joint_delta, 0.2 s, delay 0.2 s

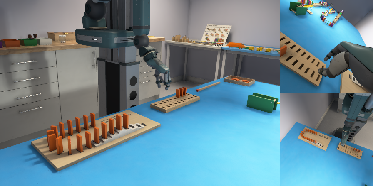R joints -93 46 132 -37 10, 18 437 108, -10 3 -99, 9 100 2, 16, tips 15 25 124, 16 69 126, 6 44 74. Torso joints 722. Base. Camera 911 1079 433, -71 -63 -31, -67 75 2

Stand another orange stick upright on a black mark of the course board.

R501500500500500499t500500500i500500500m500500500 B405500504
